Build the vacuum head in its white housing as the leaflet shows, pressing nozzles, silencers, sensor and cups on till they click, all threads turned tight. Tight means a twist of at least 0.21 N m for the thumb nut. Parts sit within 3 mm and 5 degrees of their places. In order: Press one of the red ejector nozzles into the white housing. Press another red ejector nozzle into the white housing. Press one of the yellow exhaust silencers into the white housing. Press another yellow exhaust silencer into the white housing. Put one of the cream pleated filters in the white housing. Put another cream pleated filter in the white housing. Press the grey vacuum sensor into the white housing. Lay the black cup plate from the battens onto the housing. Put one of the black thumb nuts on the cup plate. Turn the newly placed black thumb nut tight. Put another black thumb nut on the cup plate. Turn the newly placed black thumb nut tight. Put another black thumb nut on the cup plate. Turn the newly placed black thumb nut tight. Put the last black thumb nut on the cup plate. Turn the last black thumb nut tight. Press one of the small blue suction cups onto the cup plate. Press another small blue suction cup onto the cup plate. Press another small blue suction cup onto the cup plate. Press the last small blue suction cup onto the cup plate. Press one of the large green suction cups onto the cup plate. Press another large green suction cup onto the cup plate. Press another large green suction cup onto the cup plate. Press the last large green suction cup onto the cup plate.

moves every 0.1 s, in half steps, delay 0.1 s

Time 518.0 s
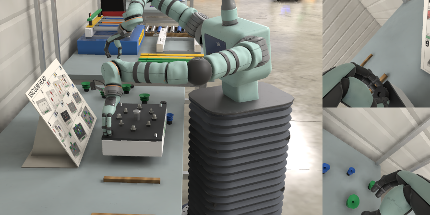C521 R445632743500600500412500547037t513515604i520564605m505564605e483571803 L455657596501600500520500598020t515476604i519444604m505443605e534608603

L504496498502582501500
L504496498502566501500
L504496498500556500500
L504496498500554500500
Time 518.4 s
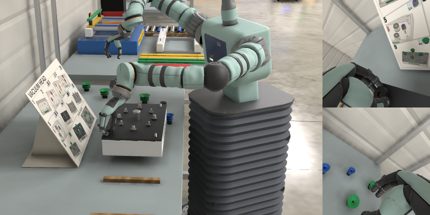C521 R445632743500600500412500547037t513515604i520564605m505564605e483571803 L455657596500600499567500574019t516476604i520444604m505443604e544609595

L502498497502554501500
L502496497502552501500
L501496498500552500500t498471487i499513496
L501498498500554500500
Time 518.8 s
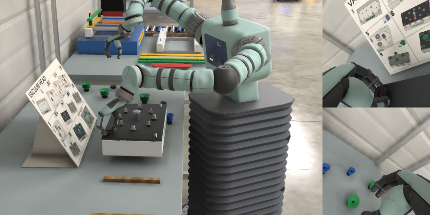C521 R445632743500600500412500547037t513515604i520564605m505564605e483571803 L456657596500600500591500542019t517476604i520444604m504444604e550611592

L501496498502554501500
L501498498502552501500t496471487
L500498500500552500500
L502496501500554500500
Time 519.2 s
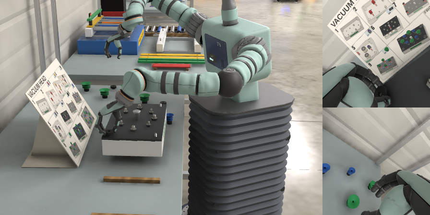C521 R445632743500600500412500547037t513515604i520564605m505564605e483571803 L456657595500600500600500504019t519476604i520444605m504445604e552613591

L502496501500538503500t493471486
L500498503500516503500
L500496503500506500500t490471486m501513494
hold
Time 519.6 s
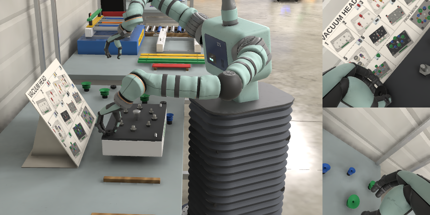C521 R445632743500600500412500547037t513515604i520564605m505564605e483571803 L456657595499600500599501487018t520475603i520444605m504445604e552615591

Lt488472487i498514495
hold
L500498503500516500500
L500498503500536500500t487471486
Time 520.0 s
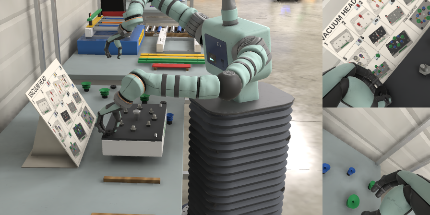C521 R445632743500600500412500547037t513515604i520564605m505564605e483571803 L456657595499600500598501483019t520476604i519444605m504445604e551615592

L500498503500548500500
L500498503500552500500
L500498503500552500500t485471486
L502498504500552500500
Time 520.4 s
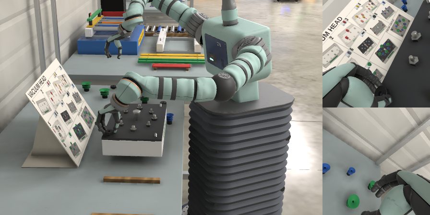C521 R445632743500600500412500547037t513515604i520564605m505564605e483571803 L455657595499600500586501449019t521476604i519443605m504445604e546618595

L502496504500538500500
L502496504498520499500
hold
hold
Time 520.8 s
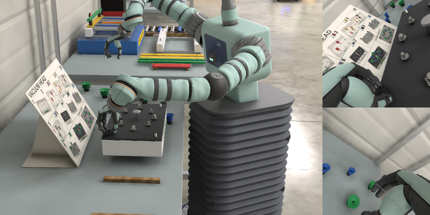C521 R445632743500600500412500547037t513515604i520564605m505564605e483571803 L455657595499600500577501436018t522475603i518443605m503446604e542618597

L503496502501462498500
L503498502501420498500t490476490i500511497m501510496e552486465
L502498501500406500500t496492498i500503500m500504499
L500498500500410500500t505500499i499499500m499501499
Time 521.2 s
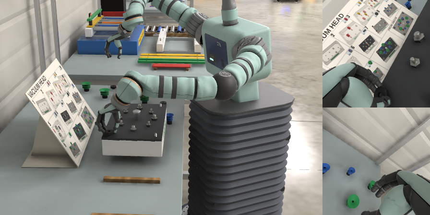C521 R445632743500600500412500547037t513515604i520564605m505564605e483570803 L456657596500600500598500480020t515477604i520444605m504443605e551614592

L498498499500444503500t507500499i499498500m499501499
Lt506500499i499497500m499500499
Lt503500500i500497500m499499500
Lt502504500i500494500m500495500
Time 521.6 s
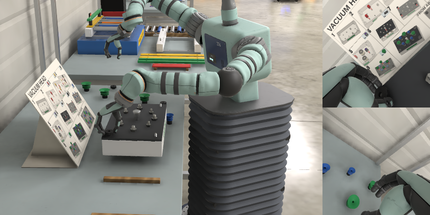C521 R445632743500600500412500547037t513515604i520564605m505564605e483571803 L455657595499600500600501505026t520480604i519441605m503443604e552612591

L503496502500500500500t497507501i501493501m501494501
L502496504t494506501i501496501m502494501
Lt493503501
R500498503t500497500i500503500m500503500 L502494501
